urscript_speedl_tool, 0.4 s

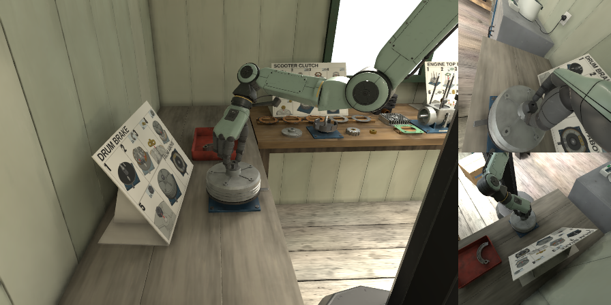R 12 440 806, -1 100 0, -57 0 -82, 20, tips 19 28 149, 20 84 150, 8 52 90, -13 48 80. Camera 575, 0 45 89, 100 0 0

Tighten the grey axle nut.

speedl(in_tool([0.001, -0.001, 0.000, 0.01, -0.01, -1.65]), a=5)
rq_move(211)
set_thumb([0.000, 0.000, 0.000])
set_index([0.000, 0.000, 0.000])
set_middle([0.000, 0.000, 0.000])
set_ring([0.000, 0.000, 0.000])
